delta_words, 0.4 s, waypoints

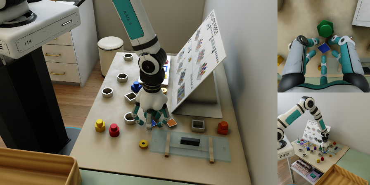R 37 617 610, 0 100 0, 43 0 -90, 52, tips 0 -34 147, 32 -11 147, 20 27 146, -20 27 147, -32 -10 147. Base. Camera 1418, -1 62 78, 100 1 0

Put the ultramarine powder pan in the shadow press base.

R down 8 tipaway 0 close 1t500503500i499500500m499499500r501499500l502501500 B500500500
